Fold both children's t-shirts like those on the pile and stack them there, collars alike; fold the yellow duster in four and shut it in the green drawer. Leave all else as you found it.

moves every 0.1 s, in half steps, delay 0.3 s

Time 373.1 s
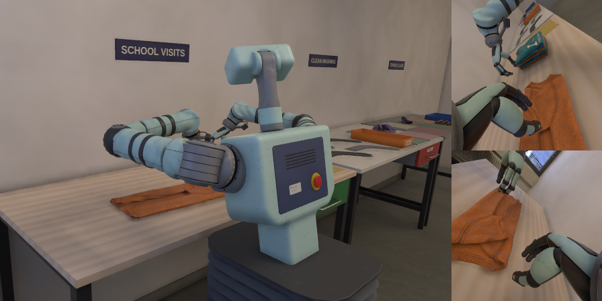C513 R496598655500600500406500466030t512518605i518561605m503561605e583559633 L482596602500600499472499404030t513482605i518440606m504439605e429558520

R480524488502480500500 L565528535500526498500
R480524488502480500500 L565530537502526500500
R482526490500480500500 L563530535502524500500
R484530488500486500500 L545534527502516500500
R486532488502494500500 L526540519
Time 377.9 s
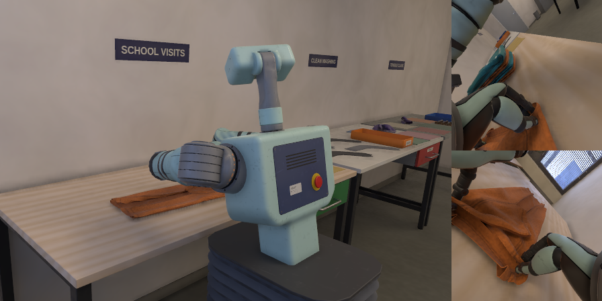C513 R484627648499600500421499438002t513530606i518545606m503544606e565577632 L511627620500600500441500419003t512473605i518457606m503458606e458581540

R500498498t501526491i498487495m501494497 L498496498t502482494i497511495m500507497
R498488498502500498500t501526491i498485494m500492497 L496486496502500498500
R498478498502500496500 L494476494
R498472494502500496500 L494472494502500498500
R496464490502500498500t501525491m501492496 L494466492502500498500t502481493i497512495m501508496
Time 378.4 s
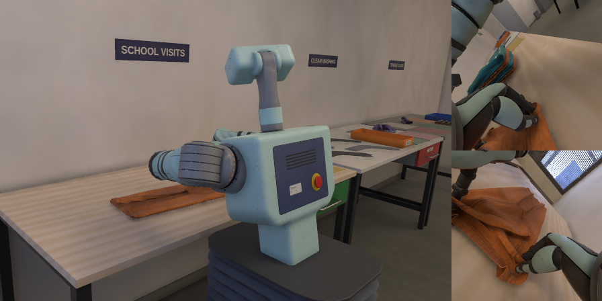C513 R484627648500600500421500438000t513532606i515544606m504543606e565576632 L511627620500600500441500419000t512471604i519459605m504458606e457581540

R492456488502500498500 L490454488504500498500
R488450488504500496500 L488448486504500496500m500508496
R486448486t501525491 L486448486504500496500
R490458488502500498500 L490460488
R496478494 L496480492
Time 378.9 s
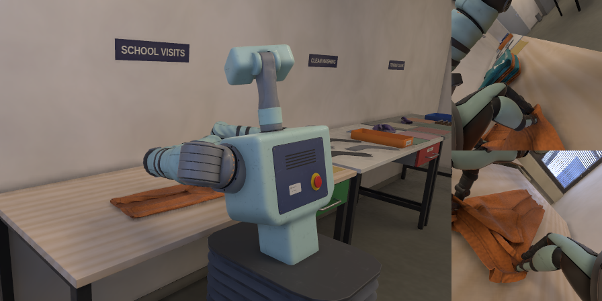C513 R483619647502600502421503438000t514533606i519544606m503541606e564572632 L509619618502600503441503419000t511471605i516459605m505458606e453577538

hold
hold
hold
hold
hold
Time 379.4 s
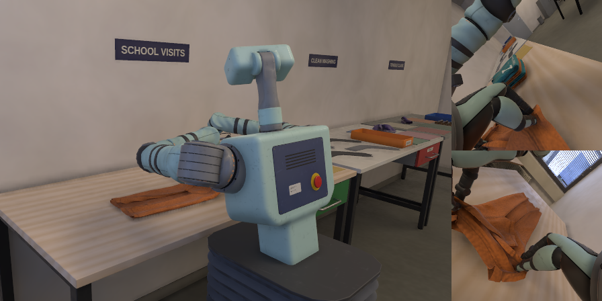C513 R481612645504600504421506438000t514533606i519544606m503541606e563568633 L507611617503600504441506420000t510471605i514458605m502459606e449574537

R500496496
R498496496
hold
hold
hold
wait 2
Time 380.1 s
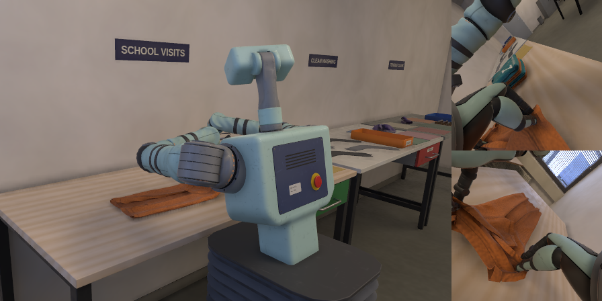C513 R480612645504600503421505438000t514533606i519544606m503541606e563568633 L507611617503600504441505420000t510471605i514458605m502459606e449574537

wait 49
R494476488500500498500 L492476490504500498500
R484454482502500498500 L484454482506500496500
R480446478502500498500 L482448478504500496500
R480448478502500496500 L480450480504500496500
R474452475502500496500 L474452475504500496500
R469454469504500496500e462470491 L469454469504500496500
R467454467504500496500e460468489 L467456467504500496500
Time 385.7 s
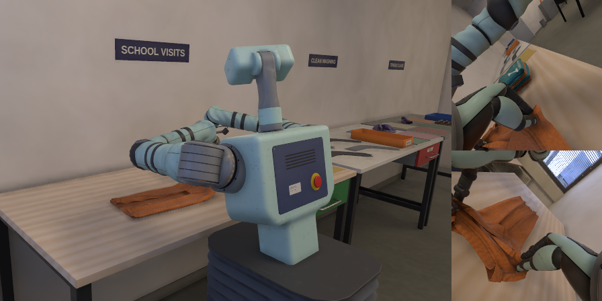C513 R476601641506600505422508439000t514533606i519544606m503541606e559563632 L503601613506599508441510420000t510471605i514458605m502459606e443570533

R465454465502502496500 L465456465504500496500
R459460459502502498500 L459460461504500496500
R453464455504502498500 L453466457504500496500
R451466453504502498500 L451468453506500496500
R453468455502502498500 L453470455504500496500
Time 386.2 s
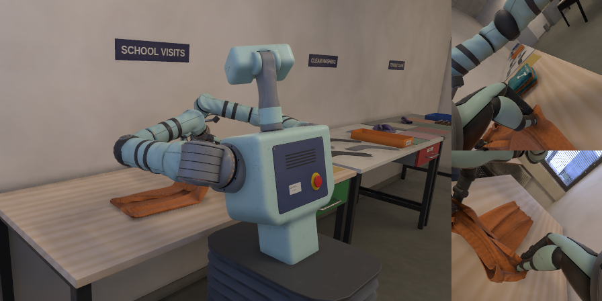C513 R467590633510599507421512439000t514533606i519544606m503541606e549555630 L493590605510599513442516420000t510471605i514458605m502459606e433566523

R473480471 L471480471502500498500
hold
hold
hold
hold
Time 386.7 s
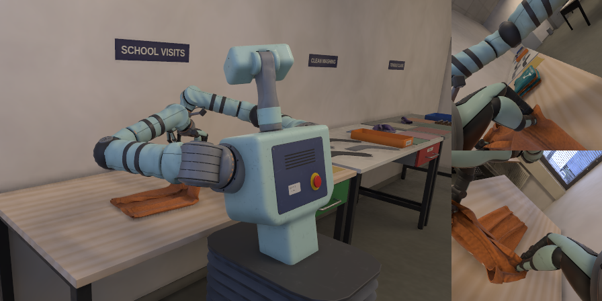C513 R457584624512599509421515441000t514533606i519544606m503541606e540551625 L484584596512598517443521421000t510471605i514458605m502459606e425566513

hold
hold
hold
B500505500
B500518500
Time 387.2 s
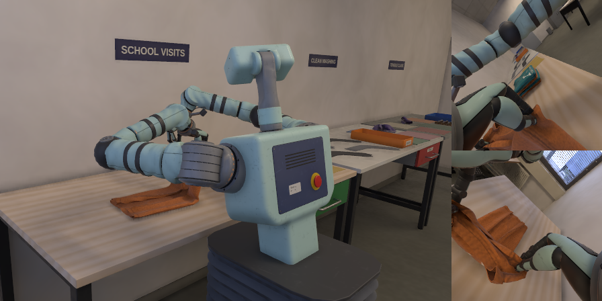C513 R457585625512599509421515441000t514533606i519544606m503541606e540551625 L484584596512598517443521421000t510471605i514458605m502459606e425566513

B501533499
R488494486502500498500 B501544499
B501547500
B501542500
R510498504 B501530500
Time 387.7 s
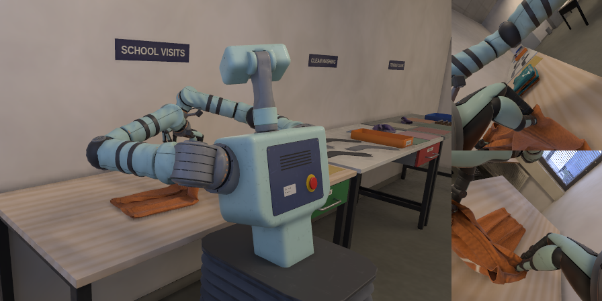C513 R448585616512599508421515441000t514533606i519544606m503541606e530551616 L475584588512598516442520421000t510471605i514458605m502459606e416566503

B500514500
hold
hold
hold
hold
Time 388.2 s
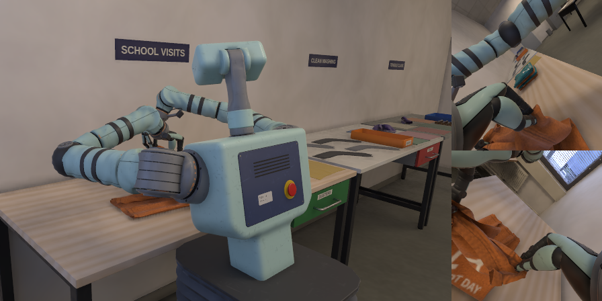C513 R438584606513599509421515441000t514533606i519544606m503541606e521551607 L464584578512598517442521421000t510471605i514458605m502459606e407566495

hold
hold
hold
hold
hold
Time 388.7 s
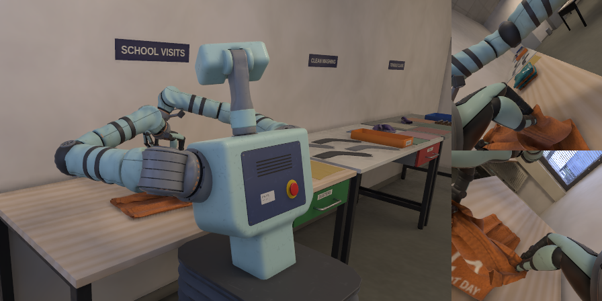C513 R438584606512599509421515441000t514533606i519544606m503541606e521551607 L465584578512598517443521421000t510471605i514458605m502459606e406566495

hold
hold
hold
hold
hold
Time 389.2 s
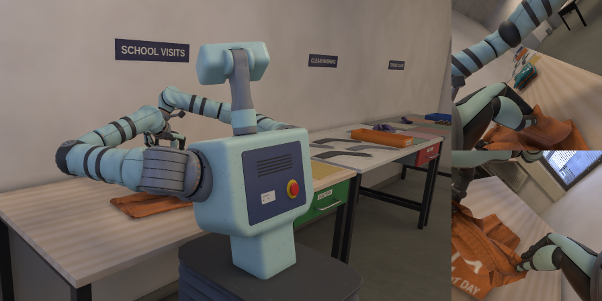C513 R438585607512599509421515441000t514533606i519544606m503541606e521551607 L465584578512598517442521421000t510471605i514458605m502459606e407566495

hold
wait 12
R482506480502500498500 L480506480504500498500
R463516463506500494500 L461516463506500496500
R455518457506500492500 L453520455506500494500
R457520457506500492500 L455522455506500494500
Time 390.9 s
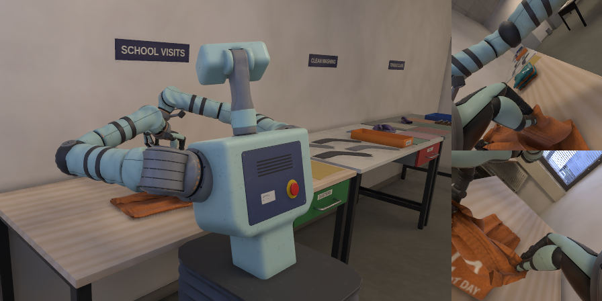C513 R437585605513599509421516441000t514533606i519544606m503541606e519551606 L464585577512598518442522421000t510471605i514458605m502459606e405567492

R461528459506500494500 L459530461506500496500
R463538461506500496500 L463538463506502496500
R465542463504500496500 L465542463506502494500
R465542463504500496500 L465542463506500494500
R471542469506500496500 L469544469506500496500
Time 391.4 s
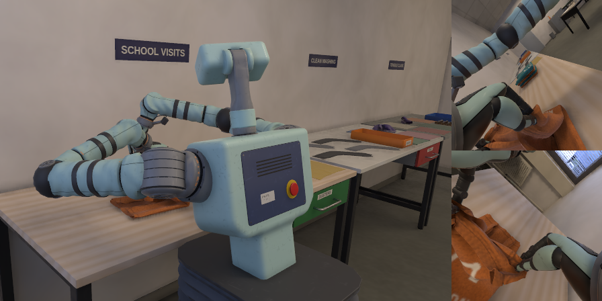C513 R425594595520597514422525442000t514533606i519544606m503541606e505553597 L451594566517596524443530423000t510471605i514458605m502459606e400577475

R478542476506500496500 L474544475504500498500
R480544480504500496500 L478544480504500498500
R482544480504500496500 L480544482504500498500
R486538484504500496500 L486540484502500498500
R492532490 L490532490
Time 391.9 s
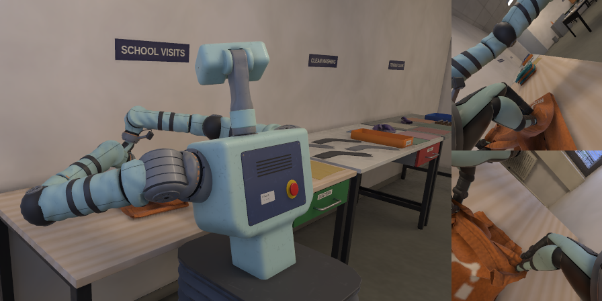C513 R416607587525595518424531443000t514533606i519544606m503541606e494559586 L442607558521593530445536425000t510471605i514458605m502459606e401588460

R496530492502500500500 L494530492502500498500
R498526492502500500500 L496528492
R500514494 L498516496
R504502498
hold
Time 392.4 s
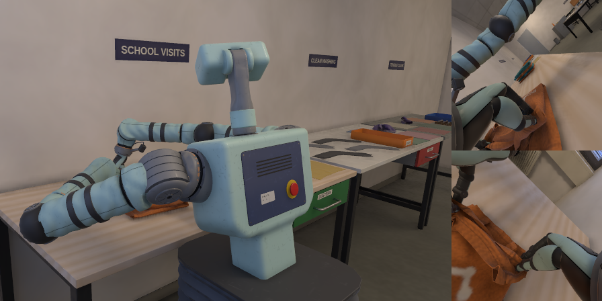C513 R413617584527594520425534444000t514533606i519544606m503541606e489564578 L439617555523592531445539426000t510471605i514458605m502459606e403595454

hold
hold
hold
R510496500
L504498500
hold
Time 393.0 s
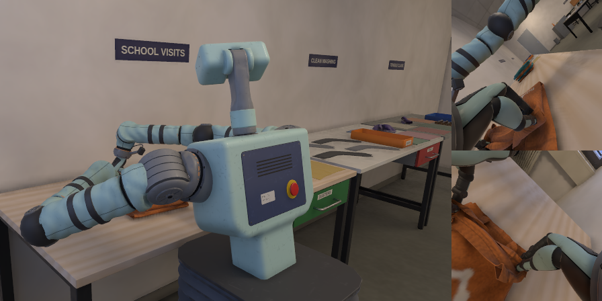C513 R413618584527594520424534444000t514533606i519544606m503541606e489564577 L439618555523592531445539426000t510471605i514458605m502459606e404595454

L504496500
hold
Ri497485494
Rt500517495i498491497m501499499 Lt503487496i502508497m501501498
R506498498498500502500t499495500i499511502m500516502 L502498500498500502500t502505500i503491501m500484501
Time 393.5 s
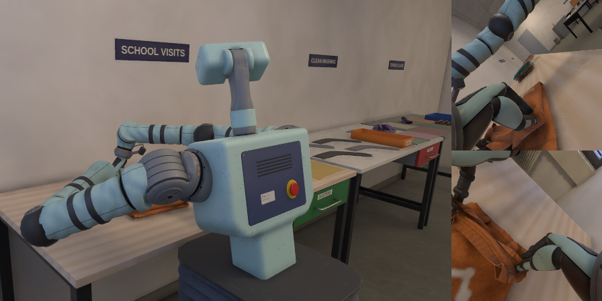C513 R413618584527594520424534444000t514533606i519544606m503541606e489564579 L439618555523592531445539426000t510471605i514458605m502459606e404595454

R506498498496500504500t499477500i499529501m500531501 L502498500496500504500t502523500i502469501m500471500
R506496498496500504500t500472499i499531499m501532499 L502496500496500504500t502527500i502468501m501469500
R506496498498500506500t500472498i499525498m501521498 L502496500496500504500t501523500i501475499
R506496498498502506500i499515497m501510498 L504498500496500504500i501486498m501489499
R506498498496500504500t499492498i500506498 L504498500496500504500t500504499
R504498498496500504500 L502496500496500504500i500497499
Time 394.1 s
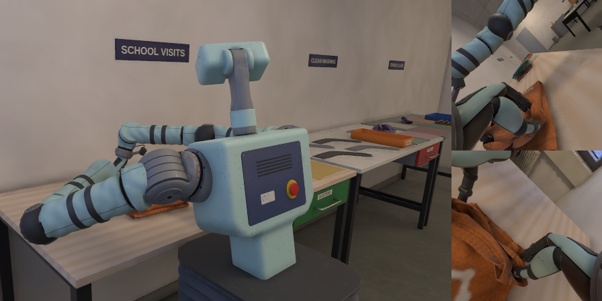C513 R413618584526595518424531443035t513518607i518564609m503567607e490565580 L439618555521593529445536425039t512487605i517437608m502434606e403594455

R504498498496500504500t500499500 L502496498496500504500
R504498498496500504500 L504498498496500502500
R506496498496500506500e506498508 L504496500494500504500
R508494500496500508500 L504496502492500506500
R508494500496500508500 L504496502492498508500
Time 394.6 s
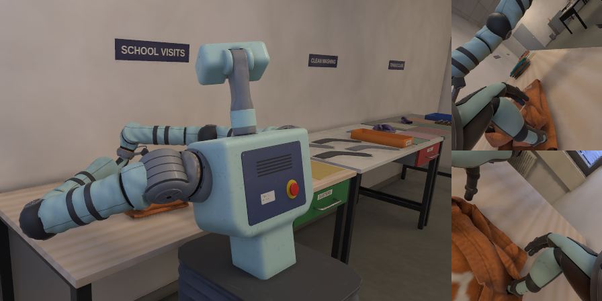C513 R413618584522596515422526443062t513502604i518577605m504577605e493566584 L439618555518595525444531424062t513498604i518423605m503423605e402592456

R506496500494500508500 L504494502492498508500
R506496500494500508500 L504494500490500506500
R506496500494500506500 L504494502490500506500
R506494500494500506500 L504496502492500508500
R506494500494500508500 L504496500492500508500
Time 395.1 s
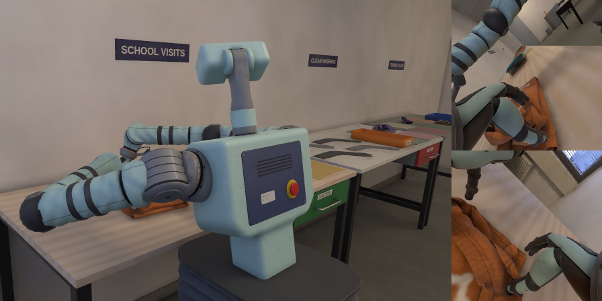C513 R413618583514598511421518442062t513502605i518577605m504577605e497567589 L439618555512598518443522421062t513498604i518423605m503423605e401587460

R506496500494500508500 L504494500492500506500
R506496500494500508500 L504494502490500506500
R506494498496500508500 L504494502490502508500
R506494500496500508500 L504496500492502508500
R504496500494500508500 L504496500492500506500
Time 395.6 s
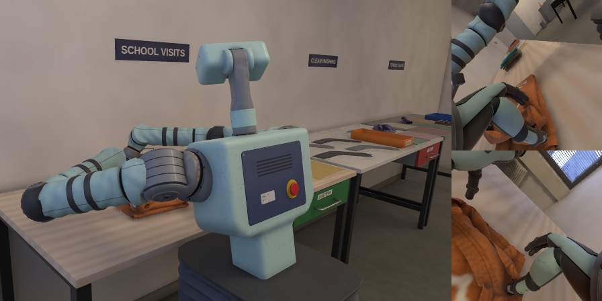C513 R414618584509599506420510441062t513502605i518577605m504577605e500568592 L439618555507599510442512420062t513498604i518423605m503423605e400584464

R504496500494500508500 L502494502492500506500
L502496500494500506500
R504496500498500502500
R504496498
hold
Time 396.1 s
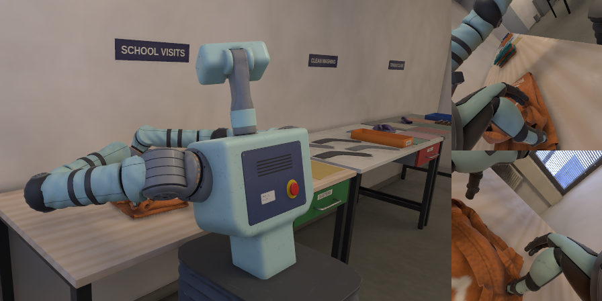C513 R414617584501600500420501441062t513502605i518577605m504577605e504571595 L439617555500600501441501419062t513498604i518423605m503423605e399579469

hold
hold
hold
R500498498
hold
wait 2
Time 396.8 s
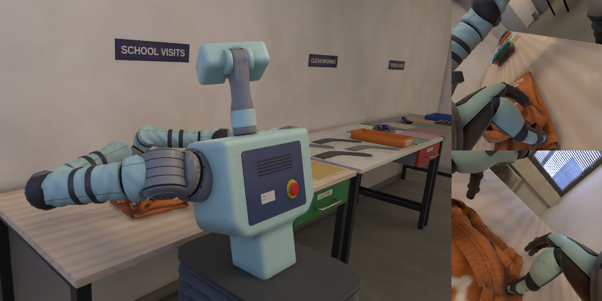C513 R414617584500600500420500441062t513502605i518577605m504577605e504571595 L439617555499600500441500419062t513498604i518423605m503423605e399579469

R502486498498500504500 L504492502496500502500
R502474496496500506500 L504488502494500504500
R504472496496500508500 L506488502494500504500
R502472496496502508500 L506488502492500506500
R502472498496502508500 L504486504492500506500
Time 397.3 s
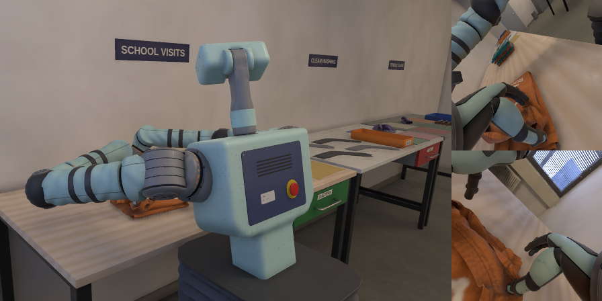C513 R414616583499600499420498441062t513502605i518577605m504577605e504571595 L439616555499600498441498419062t513498604i518423605m503423605e399578470

R504474498494500508500 L504488504494500504500
R516484504492500510500 L506490508492500506500
R532494515492500512500 L508490510490500508500
R540500521492500512500 L510490514490500508500
R540500521490500512500 L510490516490500508500
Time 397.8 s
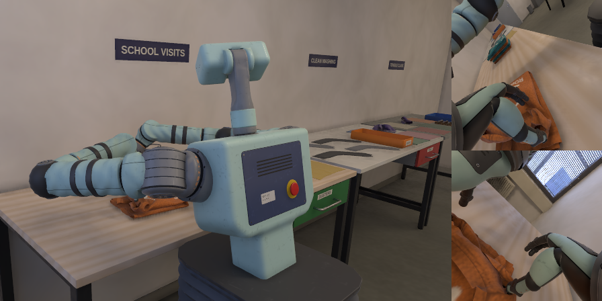C513 R414609583490599493420488442062t513502605i518577605m504577605e509571599 L440614557493599490441488420062t513498604i518423605m503423605e400573477

R538498519490498512500 L510492514490500508500
R534500515492498512500 L508492512492500508500
R522510508494500508500e524518508 L506500508494500506500
R510518502 L504510504
R504520498498500500500 L502512502498500502500
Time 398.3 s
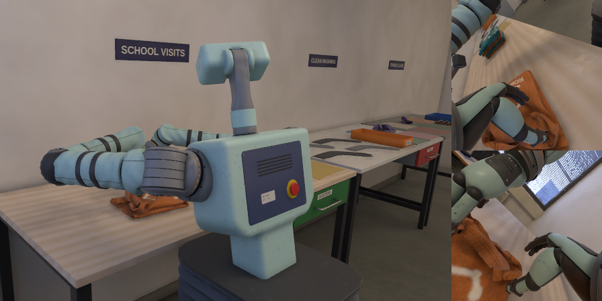C513 R424609589478596485422473443062t513502605i518577605m504577605e523577606 L442612561486597481442476422062t513498604i518423605m503423605e402568486

R502520496 L502512502
R504520498500500502500 L502512504500500502500
R502518496 L500512502498500502500
R492508488 L492506492
R480500478 L484500482
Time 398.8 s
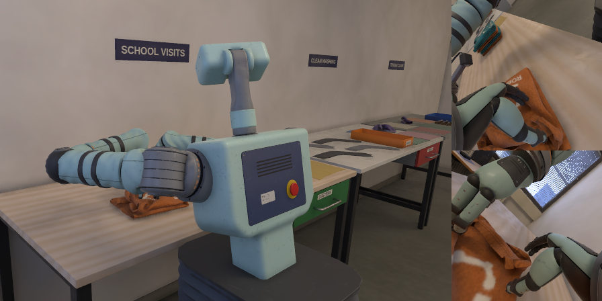C513 R425616589476596483423471444062t513502605i518577605m504577605e525581606 L442616562484596478443473422062t513498604i518423605m503423605e404569489

R473496471500500500500 L478496478
R473496471 L478496478
R475496473 L478496480
R477496474 L480496480
R480496476 L482496482
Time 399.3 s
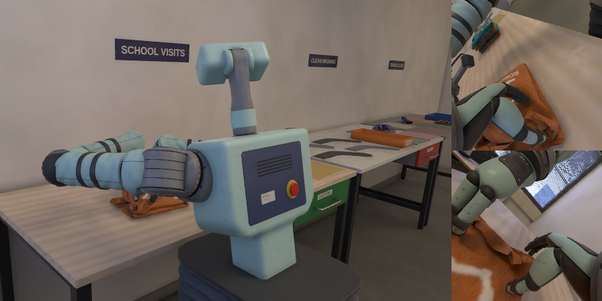C513 R420617585476596483423471444062t513502605i518577605m504577605e521582604 L438617559484596478443472423062t513498604i518423605m503423605e402570485

R482496480 L484496482
R482496482 L486496484
R484496484 L484496484
R484496482 L484498484
R484496482 L486498484
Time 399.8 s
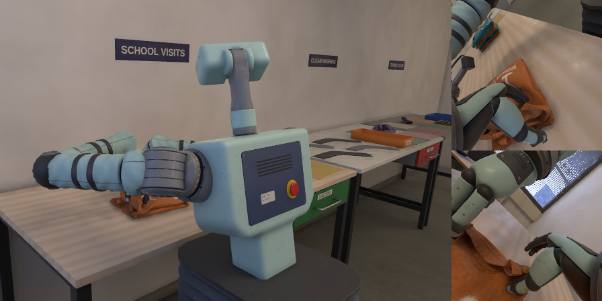C513 R414617578476596483423471444062t513502605i518577605m504577605e514582600 L433617554484596478443473423062t513498604i518423605m503423605e400569479

R484496482 L486496486
R484494482 L484496484
R482496480 L482498482
R480500478 L482500480
R478502478 L480502480
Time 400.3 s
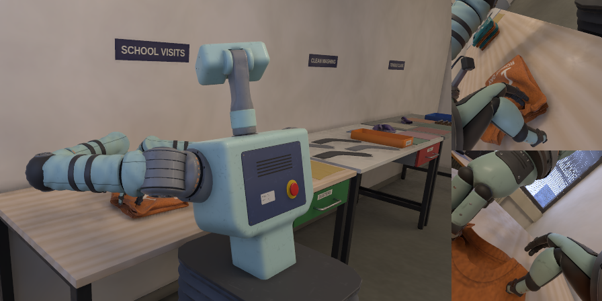C513 R408617573476596483423471444062t513502605i518577605m504577605e508581596 L427617549484596478443473423062t513498604i518423605m503423605e398569473

R478502478 L480502480
R480500478 L480502480
R482492478e474488477 L482494480502500500500
R488458484504500496500 L484458484508500496500
R494426492506500492500 L490428488512500492500
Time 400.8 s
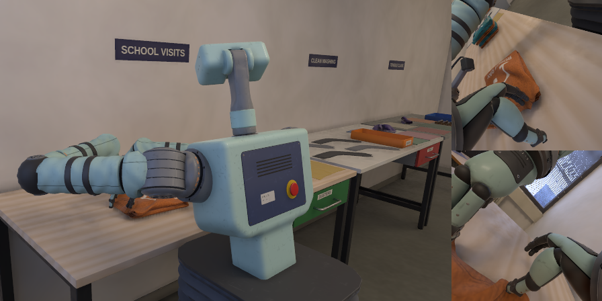C513 R402618568476596483423471444062t513502605i518577605m504577605e503581591 L422618544484596478443473423062t513498604i518423605m503423605e397569467

R502444496 L498446492508500494500
R504478500
L502496502
hold
hold
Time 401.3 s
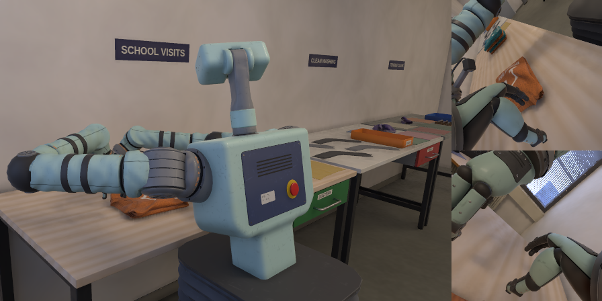C513 R399608565480597485422475443062t513502605i518577605m504577605e498573588 L419608541488598484442480421062t513498604i518423605m503423605e396565459

hold
R506496498
R506496498
hold
hold
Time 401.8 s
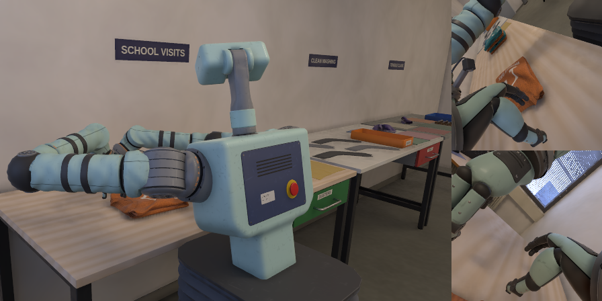C513 R399608565480597485422475443062t513502605i518577605m504577605e498573589 L419608541488598484442480421062t513498604i518423605m503423605e396565459

R512486512500502500500t500502500i500497500m500497500 L504488506504486498500t500495500i500503500m500503500
R521478526t500507500i500491500m500492500 L506478512508474496500t500490500i500508500m500508500
R523474530500502500500t500511500i500487500m500488500 L510474514508470498500t500488500i500512500m500512500
R523474530500504500500t500511500i500493500m500490500 L510474514508468498500t500497500i500501500m500501500
R523474530t500503500i500495500m500495500 L508474512508468498500t500492500i500504500m500502500
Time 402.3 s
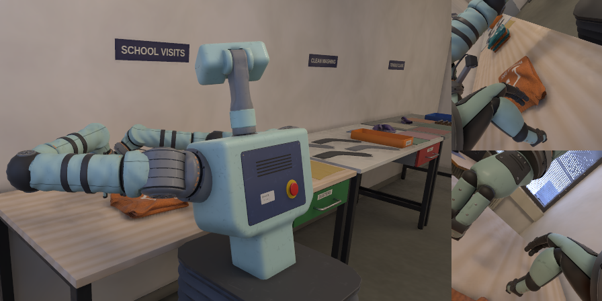C513 R400606567480597485421475443060t513503605i518576605m504575605e499572590 L419607542490598485448482417059t513496604i518425605m503425605e396564459

R521476530500502500500t500503500i500497500m500497500 L508476512510470498500t500498500i500504500m500504500
R521476530500504500500t500499500i500499500m500499500 L508476514510470498500t500497500i500504500m500503500
R521476530t500506499i500496499m500498499 L508474514508470496500t501491499i500508499m500506499
R523476530500502500500t500503500i500499500m499500500 L508474512508470496500t500500501i500501500m500501500
R523476530500502500500t500506499i500496500m500498500e516484514 L508476512508470498500t500494499i500505499m500503499
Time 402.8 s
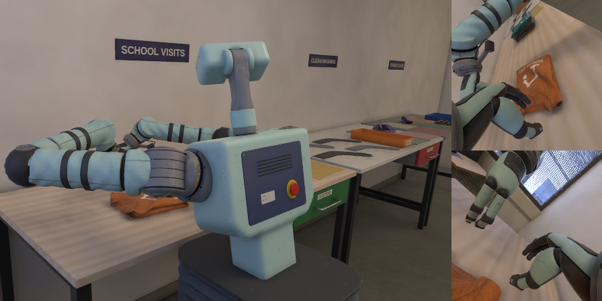C513 R406600576479597486420475446039t513512605i518564605m504564605e505570596 L421601546496600491475491404039t513486604i518434605m503433606e396561458

R521474528500502500500t499500500i500501500m500500501 L508476512508470498500t499504500i500498500m500501500
R523476530500504500500i500501500 L510476514510470498500
R527484535500504500500t500498500m500501500 L516484522508470502500
R533490539500504500500 L521490530508470504500
R537492541500504502500t500499500 L525492535508470504500
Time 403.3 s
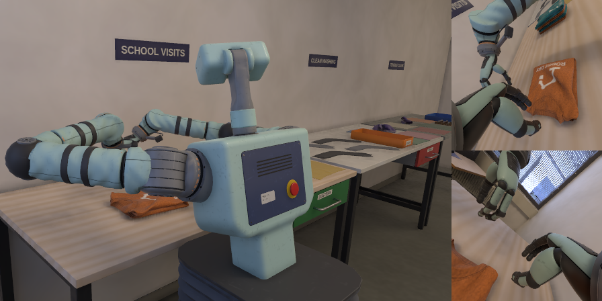C513 R412593586479597487418475448034t513516604i518562605m504563606e512566602 L423594551501600500507500400033t513483604i518438605m503437605e396556459

R537490541498504502500 L527490533508470504500
R535492539498504502500 L527490533508470504500m500499500
R535490537500504502500 L525492533508470504500
R535492539500504502500 L525492533510470504500
R535492539498504502500 L525490533510472504500
